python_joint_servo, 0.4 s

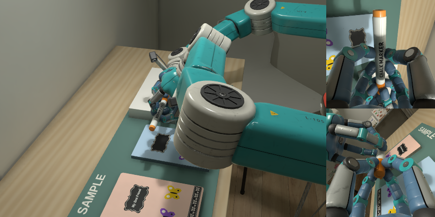R joints 81 40 -91 72 21 50 -118, 531 11 135, -8 100 0, 0 0 -100, 8, tips 0 -12 123, 11 0 122, 0 9 122, -10 0 123. L joints 99 39 -78 102 -109 85 134, 526 73 138, 50 3 -87, 56 75 35, 16, tips 0 14 122, 16 0 121, 0 -16 121, -14 0 122. Torso joints 362. Camera 297 727 625, 26 -78 -57, -95 -32 0
right.servo_j([1.420, 0.703, -1.584, 1.264, 0.375, 0.878, -2.065])
right.gripper.move(0.008)
right.move_thumb(0.000, -0.012, 0.123)
right.move_index(0.011, 0.000, 0.122)
right.move_middle(0.000, 0.009, 0.122)
right.move_ring(-0.010, 0.000, 0.123)
left.servo_j([1.729, 0.685, -1.359, 1.777, -1.908, 1.476, 2.343])
left.gripper.move(0.016)
left.move_thumb(0.000, 0.014, 0.122)
left.move_index(0.016, 0.000, 0.121)
left.move_middle(0.000, -0.016, 0.121)
left.move_ring(-0.014, 0.000, 0.122)
torso.move(0.362)

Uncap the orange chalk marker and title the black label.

right.servo_j([1.427, 0.712, -1.601, 1.268, 0.385, 0.885, -2.065])
right.gripper.move(0.000)
right.move_thumb(0.000, 0.021, 0.096)
right.move_index(-0.029, 0.000, 0.082)
right.move_middle(0.000, -0.031, 0.081)
right.move_ring(0.031, 0.000, 0.078)
left.servo_j([1.727, 0.684, -1.361, 1.779, -1.914, 1.477, 2.347])
left.gripper.move(0.001)
left.move_thumb(0.001, -0.016, 0.099)
left.move_index(-0.023, -0.001, 0.084)
left.move_middle(0.002, 0.024, 0.085)
left.move_ring(0.024, -0.001, 0.086)
